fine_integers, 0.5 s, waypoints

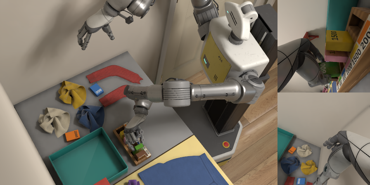R 677 -82 484, 0 0 -100, 100 0 0, 104, tips 9 -10 133, 25 112 135, 7 113 135, -11 113 131. L 603 232 71, -1 83 -56, -91 -24 -33, 24, tips 14 -21 134, 17 -73 136, 7 -49 68, -11 -46 60. Base. Camera 873 760 1504, -22 -47 -85, -94 34 6
67706,-8159,48371,-22215,-22209,10,10370,876,-997,13307,2491,11225,13492,654,11268,13535,-1140,11308,13135,60298,23227,7085,-18884,12217,6608,2364,1380,-2132,13375,1681,-7331,13552,735,-4899,6791,-1077,-4645,6001,0,0,0

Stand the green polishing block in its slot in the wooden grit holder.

67726,-8164,48358,-22212,-22206,4,10370,877,-993,13308,2491,11222,13493,655,11266,13535,-1140,11305,13136,60750,23047,6090,-18571,12737,7573,837,1192,-3604,13076,1864,-5839,13163,736,-4907,6793,-1074,-4604,6013,-6,2,0
